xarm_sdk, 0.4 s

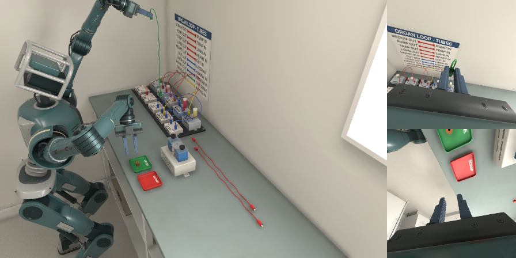R 354 -265 174, 0 -40 -92, 100 0 0, 28. L 538 156 625, 89 12 -44, 14 -99 1, 13. Base. Camera 273 -1324 973, 27 79 -55, 95 -31 2
right.set_servo_cartesian([353.7, -265.2, 174.5, -179.7, 23.8, 90.2])
right.set_gripper_position(213)
left.set_servo_cartesian([538.5, 156.4, 625.3, 178.8, -64.1, 9.2])
left.set_gripper_position(97)
base.move(0.0, 0.0, 0.0)

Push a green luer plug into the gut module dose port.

right.set_servo_cartesian([352.8, -265.6, 174.8, -179.8, 23.8, 90.2])
left.set_servo_cartesian([536.7, 154.9, 626.2, 178.9, -64.2, 9.0])
left.set_gripper_position(0)
base.move(-7.4, 32.2, 8.6)
